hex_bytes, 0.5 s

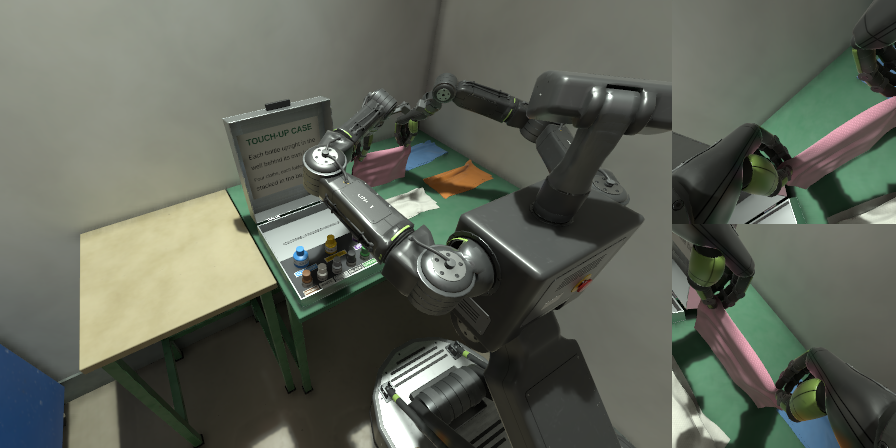R 235 546 996, 4 100 -8, -76 8 65, 0, tips 15 44 121, 21 57 124, 4 61 124, -13 57 122, -28 59 109. L 74 545 905, -2 99 -11, 50 -9 -86, 0, tips 16 -45 122, 21 -59 124, 5 -58 124, -12 -56 122, -28 -58 109. Base. Camera 1497, 0 68 73, 100 1 0

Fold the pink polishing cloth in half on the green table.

7D18828C27CD7F1800FFF80080080080080080080080080080080080080080080080476E8B583C8077FAFFF800800800800800800800800800800800800800800800800800800
